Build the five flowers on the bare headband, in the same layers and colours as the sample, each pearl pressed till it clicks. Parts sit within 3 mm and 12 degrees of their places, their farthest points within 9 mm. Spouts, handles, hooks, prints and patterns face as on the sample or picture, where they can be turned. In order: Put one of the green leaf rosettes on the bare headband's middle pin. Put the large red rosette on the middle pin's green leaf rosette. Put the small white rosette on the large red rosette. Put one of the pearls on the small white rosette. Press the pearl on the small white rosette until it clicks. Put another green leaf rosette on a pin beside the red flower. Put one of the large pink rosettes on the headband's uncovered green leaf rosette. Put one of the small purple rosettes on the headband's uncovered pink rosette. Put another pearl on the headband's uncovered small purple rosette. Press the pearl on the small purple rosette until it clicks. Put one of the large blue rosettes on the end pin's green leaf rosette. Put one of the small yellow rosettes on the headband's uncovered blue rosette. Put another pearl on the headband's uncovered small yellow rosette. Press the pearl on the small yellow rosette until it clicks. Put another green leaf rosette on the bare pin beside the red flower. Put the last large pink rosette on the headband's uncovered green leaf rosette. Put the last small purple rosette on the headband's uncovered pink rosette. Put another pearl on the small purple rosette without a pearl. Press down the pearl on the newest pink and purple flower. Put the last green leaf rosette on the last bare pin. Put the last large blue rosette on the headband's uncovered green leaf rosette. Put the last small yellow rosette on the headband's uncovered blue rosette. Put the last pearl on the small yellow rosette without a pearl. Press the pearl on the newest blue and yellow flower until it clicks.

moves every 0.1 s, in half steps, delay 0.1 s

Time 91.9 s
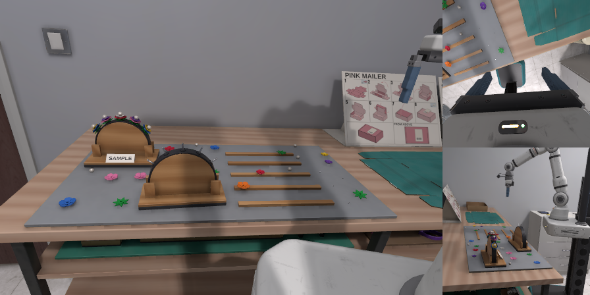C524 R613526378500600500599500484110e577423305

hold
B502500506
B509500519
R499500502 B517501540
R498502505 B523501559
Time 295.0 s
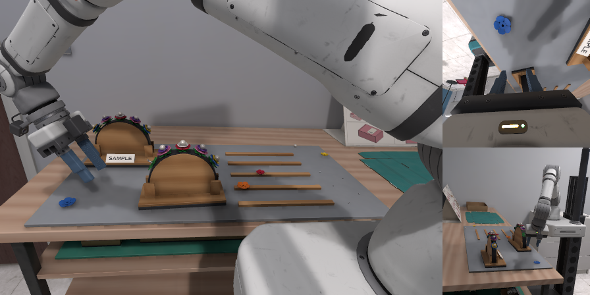C524 R433572365547588499506499600042e481475334

R448530488503508537500
R452530490502508534500
R460530491502508534500
R472526494504508535500
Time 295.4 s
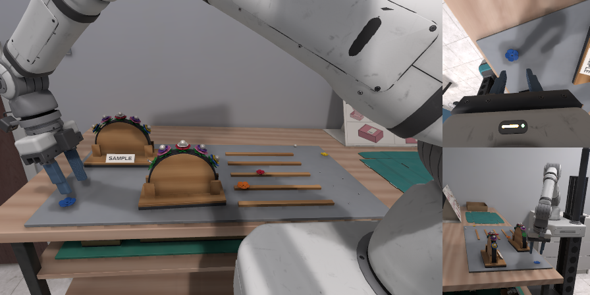C524 R422579363522597498512499599042e482472333

R482518496503508532500
R492510499502506521500
hold
R500500500499500502500
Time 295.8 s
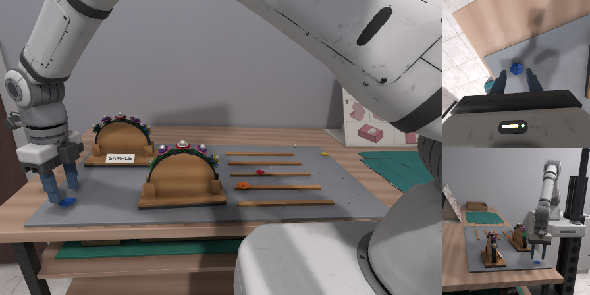C524 R418583362501600500518500598042e484467332

hold
hold
R500508500
R500516500
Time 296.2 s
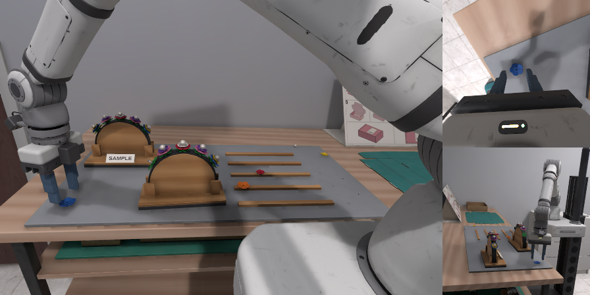C524 R418583362500600500518500598042e485467332

R500520500
R500520500
R500518500
R500512500
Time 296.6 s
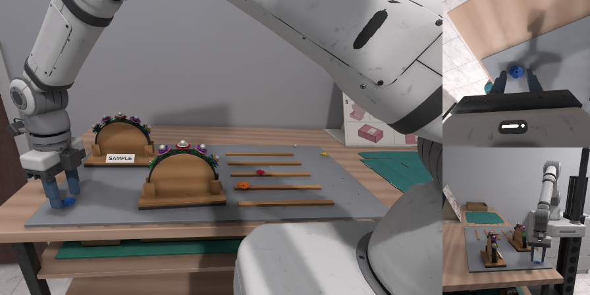C524 R418587362500600500518500598042e483470333

hold
R500500500
hold
hold
R500500500500500500489
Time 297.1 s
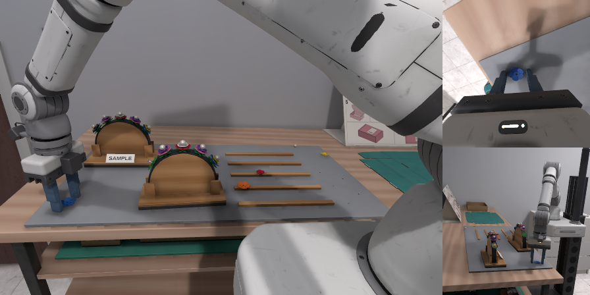C524 R417589362500600500518500598042e483471333

hold
hold
hold
hold
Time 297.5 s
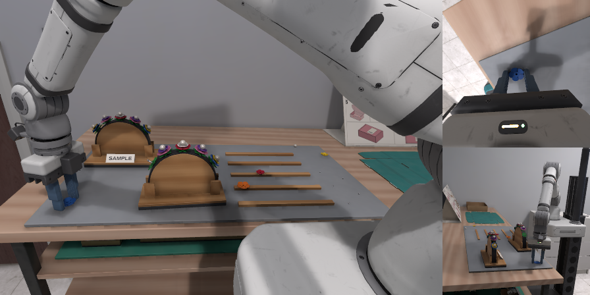C524 R417589362500600500518500598033e483471333

hold
R503486499499498497500
R504470500500498491500
R518454504502494481500
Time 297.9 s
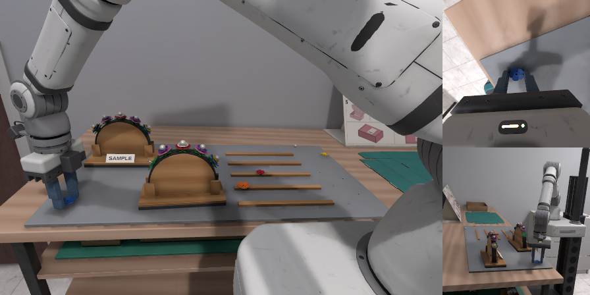C524 R418587362502600499517500599033e483470333

R534448507500490470500
R547448508498490464500
R552450510498490464500
R554454511500488465500
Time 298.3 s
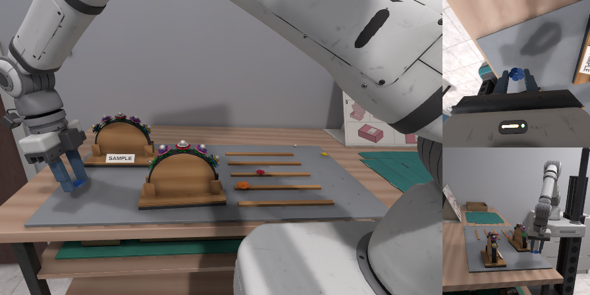C524 R426576363524597500510497599033e484469332

R554458511501488463500
R553460508499488462500
R553462508499488462500
R557464510499490462500
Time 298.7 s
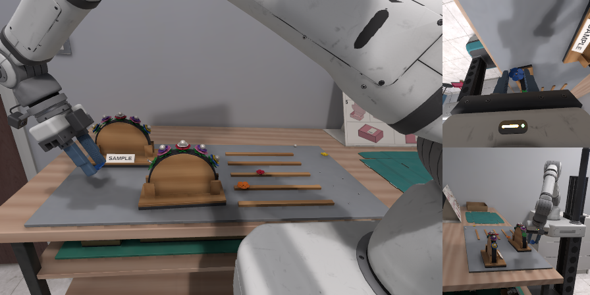C524 R437567366549587503500496600033e483469332

R557466510499490462500
R554470511500488465500
R549476509500488465500
R539486506498490464500
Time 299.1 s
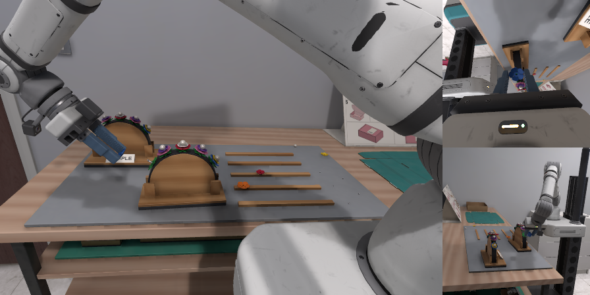C524 R449560368570571508491498600033e483470332

R531494505499490467500
R518502504501494478500
R511502500
hold
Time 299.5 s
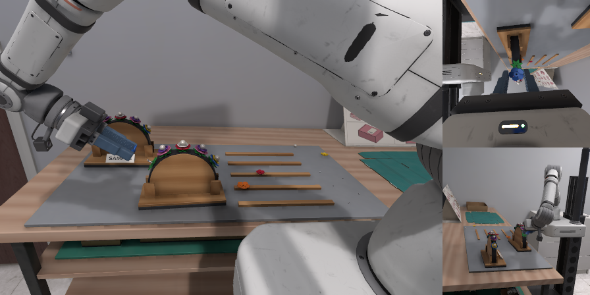C524 R455559369582556512485500599033e480475332

R502500501
hold
hold
R510508502501498498500
R518514504500498496500
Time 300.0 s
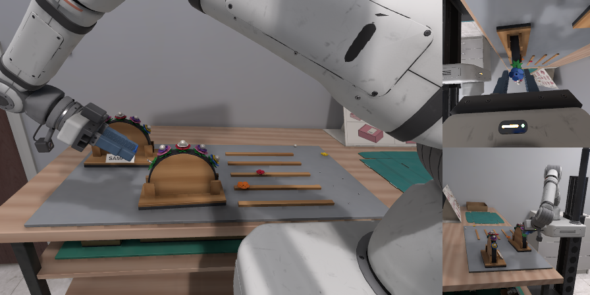C524 R456559369582556512485500599033e480475332

R521516503500500496500
R518514504
R514508502501500498500
R509504500
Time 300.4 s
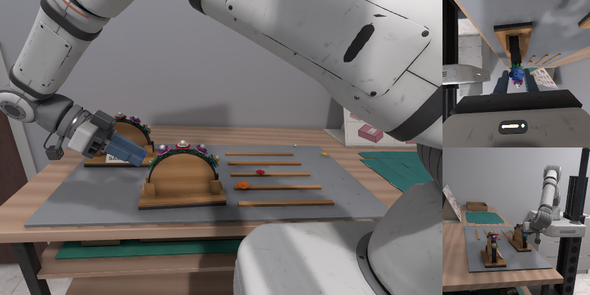C524 R460562370583554513485500599033e480475333

R504504500
hold
R502502501
R504502500
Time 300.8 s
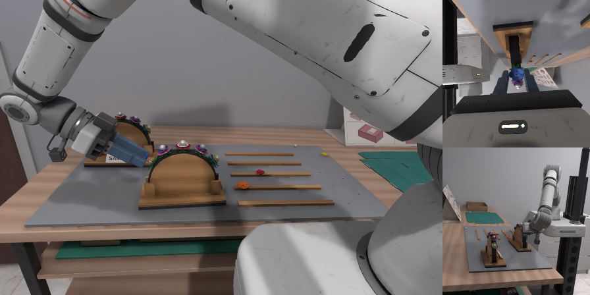C524 R461563370583554513484500599033e480475333

hold
R502500501
R502502501
hold
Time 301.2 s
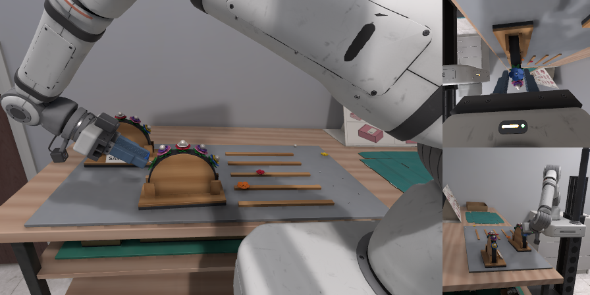C524 R461563370583554513484500599033e480475333

R503500499
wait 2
R500500500
hold
R502502501
R504502502
